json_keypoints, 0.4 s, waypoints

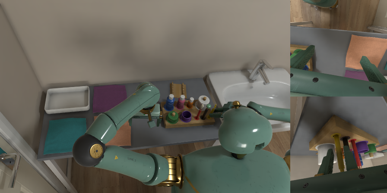R 491 -56 81, 39 60 -70, -84 54 -1, 24. L 360 313 181, 0 0 -100, 0 100 0, 110. Base. Camera -127 361 996, 61 -5 -79, -1 -100 6
{"right": {"points": [444.3, -127.4, 164.8, 510.1, -68.0, 80.9, 472.8, -43.8, 80.6]}, "left": {"points": [359.8, 312.8, 300.9, 359.8, 377.8, 180.9, 360.0, 247.8, 180.9]}, "base": [0.0, 0.0, 0.000]}

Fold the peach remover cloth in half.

{"right": {"points": [443.6, -128.9, 166.5, 509.3, -69.4, 82.6, 472.0, -45.2, 82.3]}, "left": {"points": [359.8, 313.0, 300.8, 359.8, 378.0, 180.8, 360.0, 248.0, 180.8]}}
